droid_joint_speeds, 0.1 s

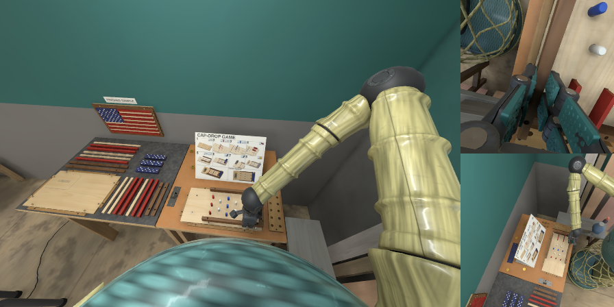R joints 108 13 38 135 -114 -45 31, 411 -25 933, 0 0 -100, 100 5 0, 13. Torso joints 835. Base. Camera 130 13 1685, 69 11 -72, 16 -99 0

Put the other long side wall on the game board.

[-0.06, -0.01, -0.02, -0.03, -0.07, -0.01, 0.04, 1.00, 0.000, 0.000, 0.000, 0.00]
